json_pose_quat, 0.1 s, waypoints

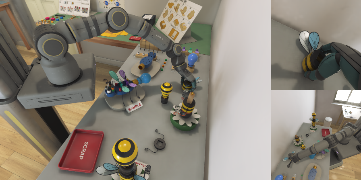R 656 -3 20, 7 5 -100, 52 -86 -1, 45, tips 13 11 104, 20 68 105, 6 68 105. Base. Camera 284 -567 594, 11 71 -70, 99 -16 -2
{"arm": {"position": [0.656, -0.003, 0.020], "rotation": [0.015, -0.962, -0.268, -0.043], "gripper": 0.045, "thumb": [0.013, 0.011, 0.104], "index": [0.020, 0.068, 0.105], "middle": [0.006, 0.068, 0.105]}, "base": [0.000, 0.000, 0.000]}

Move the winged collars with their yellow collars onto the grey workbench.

{"arm": {"position": [0.656, -0.004, 0.011], "rotation": [0.015, -0.963, -0.267, -0.042], "gripper": 0.030, "thumb": [0.014, 0.024, 0.103], "index": [0.020, 0.063, 0.105], "middle": [0.006, 0.062, 0.104]}, "base": [0.001, 0.000, 0.001]}
